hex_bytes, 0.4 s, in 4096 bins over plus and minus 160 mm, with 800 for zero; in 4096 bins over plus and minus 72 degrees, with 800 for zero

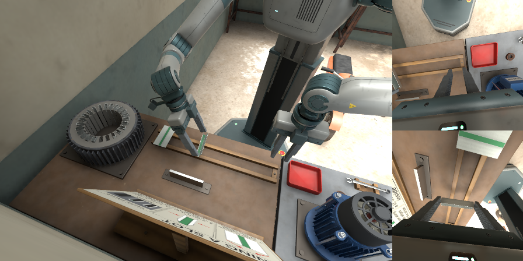R 24 591 435, 40 90 -15, 27 4 96, 105. L 286 542 345, 0 100 1, 94 1 -34, 32. Base. Camera 670, 2 77 63, 100 -2 0

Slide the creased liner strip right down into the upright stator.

8288A49517F86F685D3578047FD7FE800800800C02800800800
